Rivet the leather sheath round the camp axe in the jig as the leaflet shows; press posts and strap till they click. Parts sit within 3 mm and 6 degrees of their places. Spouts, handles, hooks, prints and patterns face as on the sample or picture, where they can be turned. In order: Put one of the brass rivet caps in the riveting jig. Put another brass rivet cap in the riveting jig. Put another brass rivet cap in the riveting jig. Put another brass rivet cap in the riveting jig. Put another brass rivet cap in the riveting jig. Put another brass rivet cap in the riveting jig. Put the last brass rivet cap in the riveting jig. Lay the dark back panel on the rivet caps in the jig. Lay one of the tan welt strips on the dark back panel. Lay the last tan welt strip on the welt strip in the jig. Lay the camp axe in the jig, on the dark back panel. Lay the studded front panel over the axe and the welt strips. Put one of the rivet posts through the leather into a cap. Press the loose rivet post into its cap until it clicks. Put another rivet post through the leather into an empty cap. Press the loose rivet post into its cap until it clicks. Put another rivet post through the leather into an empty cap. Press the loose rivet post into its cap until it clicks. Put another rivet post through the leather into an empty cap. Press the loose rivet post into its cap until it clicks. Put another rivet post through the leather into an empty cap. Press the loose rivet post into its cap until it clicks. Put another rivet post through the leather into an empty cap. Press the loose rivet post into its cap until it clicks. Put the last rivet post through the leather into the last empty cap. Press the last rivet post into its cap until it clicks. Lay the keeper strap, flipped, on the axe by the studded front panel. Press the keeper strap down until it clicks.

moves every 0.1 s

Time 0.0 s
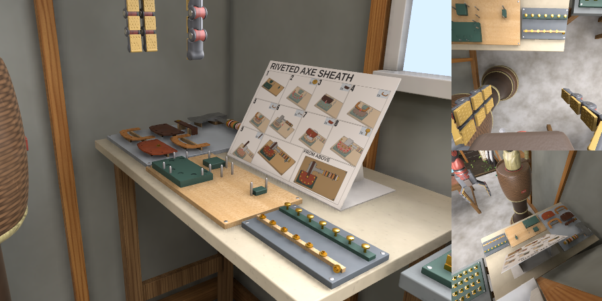C518 R481512393500600500561500421132e406375416

R498498500
B503497500
B511490500
B521481500
B528474500
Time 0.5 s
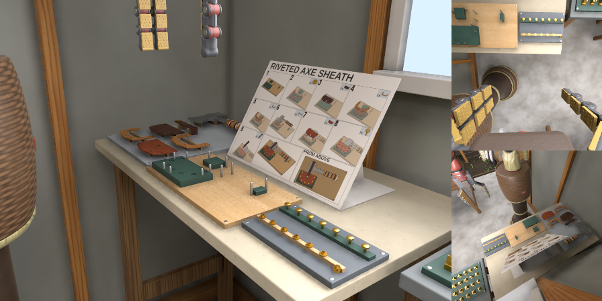C518 R488512392501600500561499421132e412375415

B531471500
B529473500
B522480500
B511490500
hold
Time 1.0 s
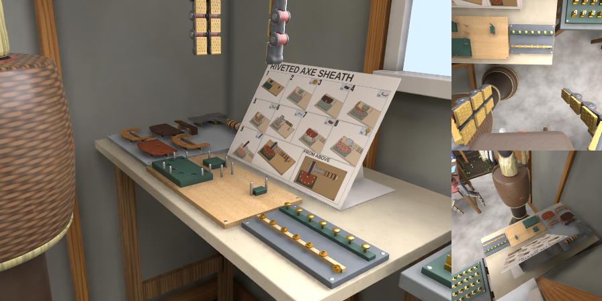C518 R506513391499600500561501421132e428374414

R492495501
hold
hold
hold
hold
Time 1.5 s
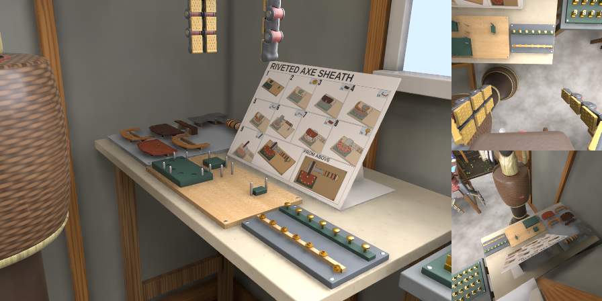C518 R505513391500600500561500421132e429375414

hold
hold
hold
hold
R500502500
